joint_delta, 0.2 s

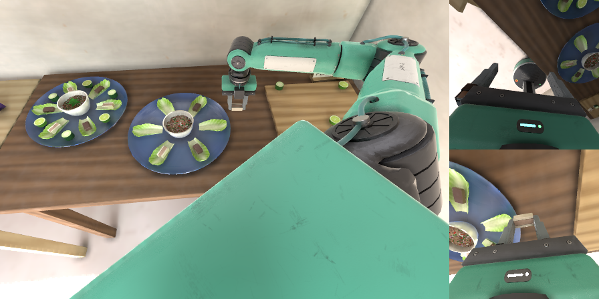R joints 47 73 -58 112 75 -85 76, 485 -425 95, 0 0 -100, -64 -77 0, 41. L joints 104 40 -90 94 101 -98 55, 609 202 350, 0 0 -100, 0 -100 0, 110. Torso joints 687. Head -40 58. Camera 108 -46 643, 40 -34 -85, -64 -77 0

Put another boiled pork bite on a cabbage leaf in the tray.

R526414490496469458537498 L501500501500501499500500 T499
